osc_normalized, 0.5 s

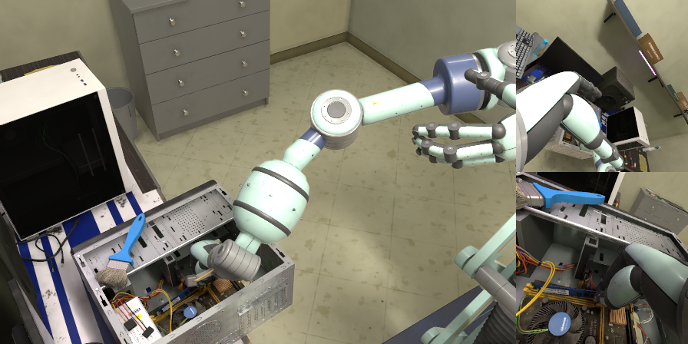R 678 -380 717, 21 -8 -97, -12 -99 5, 0, tips 14 41 124, 17 52 125, 7 44 65, -10 38 58. L 398 -107 1241, 23 -96 -18, -92 -27 27, 96, tips 15 12 123, 21 -106 124, 4 -106 125, -13 -107 122. Camera 849 216 1598, -35 -64 -68, -87 49 -1

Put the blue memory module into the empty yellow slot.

[0.012, 0.004, -0.021, 0.000, 0.000, 0.000, 1.00, 0.000, 0.000, 0.000, 0.000, 0.000, 0.000, 0.000, 0.000, 0.000, 0.000, 0.000, 0.000, 0.000, 0.000, 0.000, 0.000, 0.000, 0.000, -1.00, 0.000, 0.000, 0.000, 0.000, 0.000, 0.000, 0.000, 0.000, 0.000, 0.000, 0.000, 0.000]
